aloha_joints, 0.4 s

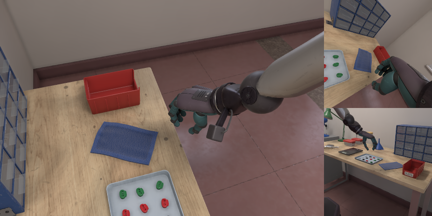R joints -25 35 13 112 21 -13 -30, 483 327 938, 14 6 -99, 77 63 15, 24, tips 16 27 123, 21 66 125, 4 67 125, -12 69 122, -27 71 109. Torso joints 716. Camera 70 501 1498, 64 -18 -74, -28 -96 0
[-0.438, 0.614, 0.231, 1.960, 0.368, -0.234, -0.518, 0.25, 0.016, 0.027, 0.123, 0.021, 0.066, 0.125, 0.004, 0.067, 0.125, -0.012, 0.069, 0.122, -0.027, 0.071, 0.109, 0.716]

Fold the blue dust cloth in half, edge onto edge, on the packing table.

[-0.317, 0.967, 0.409, 1.564, 0.091, -0.004, -0.634, 0.29, 0.015, 0.025, 0.124, 0.021, 0.068, 0.126, 0.004, 0.068, 0.125, -0.012, 0.069, 0.122, -0.027, 0.071, 0.109, 0.716]
